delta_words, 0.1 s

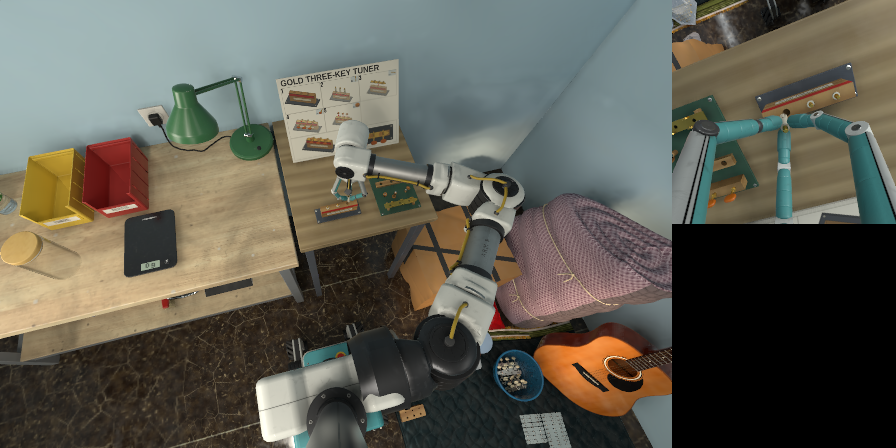R 41 956 530, 1 100 0, -81 1 58, 6, tips 0 -9 199, 9 5 199, -7 4 199. Base. Camera 1051, 0 91 41, 100 0 0

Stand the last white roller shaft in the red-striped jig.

R left 3 down 7 near 2 tipaway 0 close 6t500505498i494496498m507496497 B500500500
